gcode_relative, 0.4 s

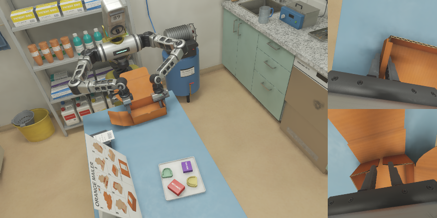R 457 -100 77, 0 0 -100, -100 6 0, 28. L 501 121 26, 28 3 -96, -3 -100 -4, 14. Base. Camera 1748 -257 1165, -72 22 -66, 38 92 -11

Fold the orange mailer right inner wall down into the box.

T1 G91 G1 X0.0 Y0.0 Z0.0 A0.0 B0.0 C0.0 S29.1
T2 G91 G1 X0.3 Y2.2 Z-0.6 A1.2 B0.0 C0.7 S9.8
